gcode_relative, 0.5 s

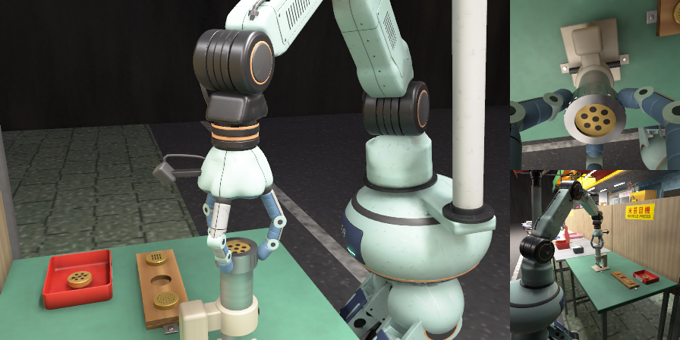R 346 419 207, -1 -1 -100, -44 -90 1, 51, tips 0 -33 147, 29 17 146, -30 16 147. Base. Camera 370 971 498, -8 -95 -30, -100 8 1

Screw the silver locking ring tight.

G91 G1 X0.6 Y0.3 Z0.2 A0.2 B0.2 C25.3 S65.6
M100 (thumb) 0.0 -12.6 1.3
M100 (index) 10.7 5.6 1.2
M100 (middle) -12.0 6.3 1.3
